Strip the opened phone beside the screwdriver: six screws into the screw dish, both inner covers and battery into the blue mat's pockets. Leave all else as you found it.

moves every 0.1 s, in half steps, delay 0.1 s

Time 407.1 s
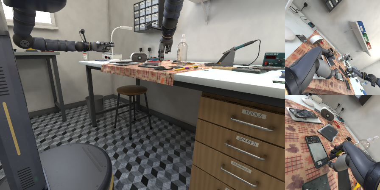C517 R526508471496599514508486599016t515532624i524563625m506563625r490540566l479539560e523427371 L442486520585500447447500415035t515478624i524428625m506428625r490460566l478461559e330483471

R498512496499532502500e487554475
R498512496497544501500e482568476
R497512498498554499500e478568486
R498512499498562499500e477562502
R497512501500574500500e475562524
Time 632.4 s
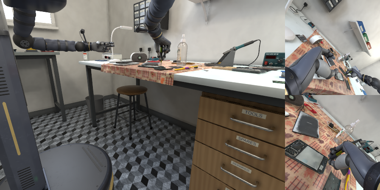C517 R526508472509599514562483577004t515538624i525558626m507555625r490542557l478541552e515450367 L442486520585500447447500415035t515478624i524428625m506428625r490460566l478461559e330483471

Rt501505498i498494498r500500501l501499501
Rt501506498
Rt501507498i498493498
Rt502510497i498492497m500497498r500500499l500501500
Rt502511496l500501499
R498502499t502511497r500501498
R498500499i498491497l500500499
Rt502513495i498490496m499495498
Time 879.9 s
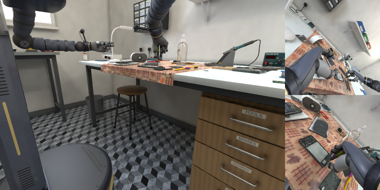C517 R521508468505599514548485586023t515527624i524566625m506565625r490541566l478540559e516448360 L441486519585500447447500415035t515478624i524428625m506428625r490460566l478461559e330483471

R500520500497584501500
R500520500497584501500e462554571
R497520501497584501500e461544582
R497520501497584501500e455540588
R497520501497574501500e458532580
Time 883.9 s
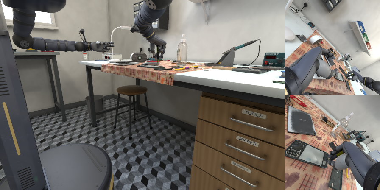C517 R520508468510599512575484564004t515536624i524555625m506555625r490542556l478542551e511457367 L441486519585500447447500415035t515478624i524428625m506428625r490460566l478461559e330483471

R504520493498458503500
R503520495497458501500
R503520495497456501500
R503520495497456501500e518462490
R503520495499458502500t501516494e520456499
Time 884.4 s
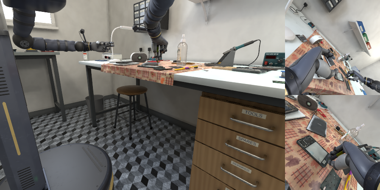C517 R520508468505599514544485589004t515537624i524555625m506556625r490543556l478542551e515449360 L441486519585500447447500415035t515478624i524428625m506428625r490460566l478461559e330483471

R503520495498458503500e518456505
R503520495496458502500
R503520495497460501500
R503520495497462501500
R505520496497462501500
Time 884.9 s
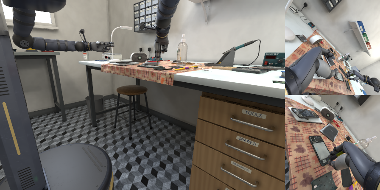C517 R521508468499599515506485599004t515537624i524555625m506556625r490543556l478542551e520436362 L441486519585500447447500415035t515478624i524428625m506428625r490460566l478461559e330483471

R505520496497462501500
R505520496497462501500
R502520497499462502500
R502520497499464502500
R502520497497468501500
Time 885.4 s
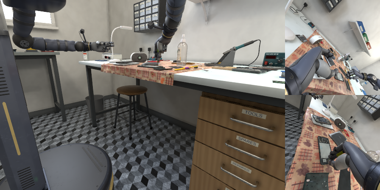C517 R521508467494599514472485595004t515537624i524555625m506556625r490543556l478542551e520438366 L441486519585500447447500415035t515478624i524428625m506428625r490460566l478461559e330483471

R501520498497472501500
R501520498498476499500t500515494
R501520498498482499500
R502520497499488502500
R499520497499492502500t500516494
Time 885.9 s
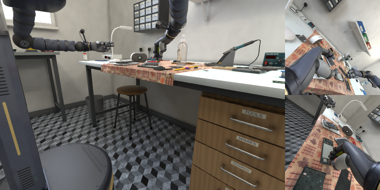C517 R522508468491599512450485585004t515537624i524555625m506555625r490543556l478542551e519441371 L441486519585500447447500415035t515478624i524428625m506428625r490460566l478461559e330483471

Rt500518493i498492497
Rm500493497
Rt501519493
hold
hold
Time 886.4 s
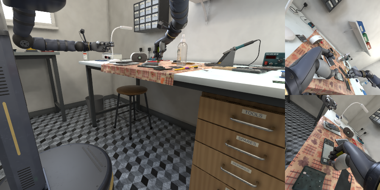C517 R521508467490599512447485584004t514537624i523555625m507556625r490543556l478542551e518442372 L441486519585500447447500415035t515478624i524428625m506428625r490460566l478461559e330483471

Rt501513496i499495498m499495498
Rt500504499i500499499m500499499
Rt500499500i500501500m500501500
Rt500498500i500502500m500502500
Rt500497499i500504500m500504500
Rt500496500i500505500m500505500r500500501
Rt500493500i500509500m500508500r500497503l500500503
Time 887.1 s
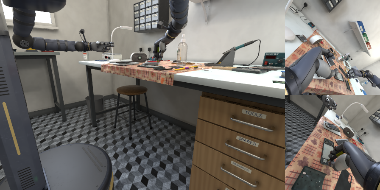C517 R521508468490599512447485584010t514533624i524558625m506559625r490543556l478542551e518442372 L441486520585500447447500415035t515478624i524428625m506428625r490460566l478461559e330483471

Rt500495500i500507500r500498506l501498505
Rr500499504l501497504
Rr500500503l501498504
R502520494497504501500r500500502l500500503
R502520494497522501500r500500502
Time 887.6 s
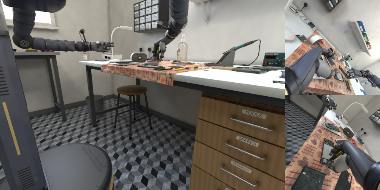C517 R521508468490599512448484584023t514528624i524566625m506566625r490540562l479539557e518442372 L441486520585500447447500415035t515478624i524428625m506428625r490460566l478461559e330483471

R499520494496538500500r500500502l500500502e506486468
R497520493497542498500r500500502e510476473
R499520494498542499500r500500502e510470480
R499520494497542501500r500500502e510466488
R499520494497540501500e509464497
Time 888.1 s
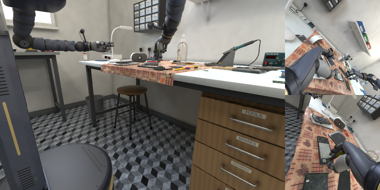C517 R521508468496599514480485597023t514527624i524566625m506566625r490540565l478539559e521436366 L441486519585500447447500415035t515478624i524428625m506428625r490460566l478461559e330483471

R497520493499536502500e506478499
R494520494499532502500e498508489
R494520494496532502500e489542481
R499520494497534501500e481560478
R500520496497538501500e475566479
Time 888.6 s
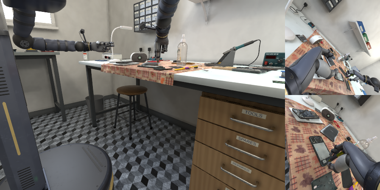C517 R521508468499599515512485598023t514527624i524566625m506566625r490540566l478539559e521434363 L441486520585500447447500415035t515478624i524428625m506428625r490460566l478461559e330483471

R498522496497554501500
R498522496497570501500
R499520497497578501500
R500520500497582501500e467564543
R500520500497584501500e467558562
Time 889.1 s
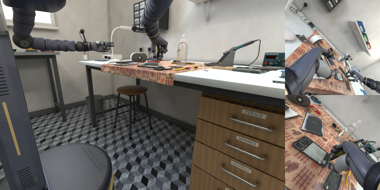C517 R520508468507599513564485575023t514527624i524566625m506566625r490540566l478539559e514452362 L441486519585500447447500415035t515478624i524428625m506428625r490460566l478461559e330483471

R497520501497584501500e462554573
R497520501497584501500e459546583
R497520501497582501500e455538588
R497520501497570501500
R498520499497554501500
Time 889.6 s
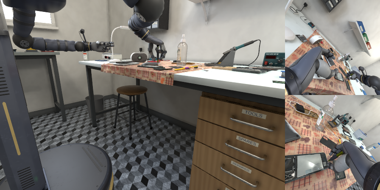C517 R520508469514599505598485509023t514527624i524566625m506566625r490540566l478539559e504464382 L441486520585500447447500415035t515478624i524428625m506428625r490460566l478461559e330483471

R499520497496530502500
R500520496496510502500
R500520496
hold
hold
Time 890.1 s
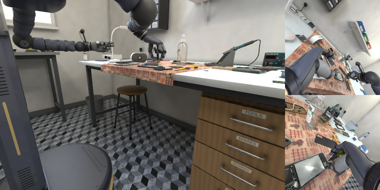C517 R520508469515599502598485490023t514527624i524566625m506566625r490540566l478539559e500466390 L441486519585500447447500415035t515478624i524428625m506428625r490460566l478461559e330483471

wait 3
Rt501503501i500496501m500496501
hold
Rt500504500i500495500m500495500
Rt500505500i500493500m500494500
Rt500505500i500494500m500494500
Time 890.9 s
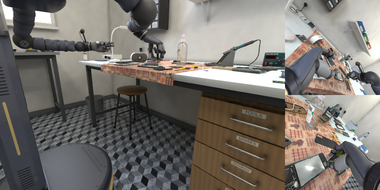C517 R520508469515599502598485490015t515531624i524561626m506561625r490540566l478539559e500466390 L441486520585500447447500415035t515478624i524428625m506428625r490460566l478461559e330483471

Rt500504500i500495500
Rt500505500m500499500
Rt500505498i499496498m500497498
Rt501511495i499493497m499493496r500500497l500500498
Rt502515494i498492497m499491496l501500497
